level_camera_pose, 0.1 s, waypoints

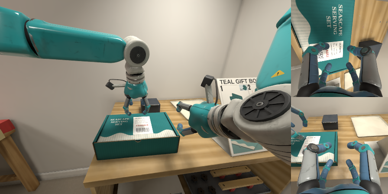R 136 173 270, -9 50 86, 72 62 -29, 56, tips 0 -35 123, 34 0 123, 0 35 123, -34 0 123. L -35 180 360, -2 95 32, -77 -22 60, 61, tips 0 34 123, 42 0 124, 0 -40 124, -35 0 123. Base. Camera 336, 0 35 94, 100 0 0
R534543318491550586572562471056t500500500i500500500m500500500r500500500 L491545340498595532423478560061t500500500i500500500m500500500r500500500 B500500500

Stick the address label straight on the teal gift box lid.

R534543318491550586572563471056t500501500m500499500 L478533333498595532423478560056i494500499m500505499
